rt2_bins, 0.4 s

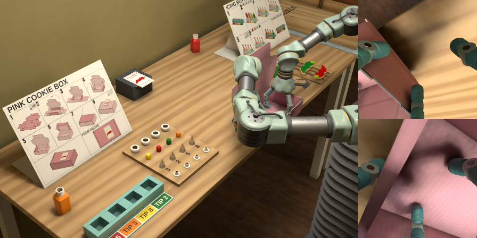R 520 -9 18, 0 -2 -100, -13 99 -2, 81, tips 0 -49 147, 42 24 146, -42 24 146. L 478 274 110, 2 -13 -99, -14 98 -13, 77, tips 0 52 147, 38 -22 146, -38 -22 146. Base. Camera -359 1406 1123, 59 -56 -59, -68 -73 1

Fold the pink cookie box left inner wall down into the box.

0 128 128 128 128 128 128 110 128 128 128 128 128 128 128 128 128 135 77 128 137 129 128 107 128 129 128 130 127 128 125 127 128 128 128 128
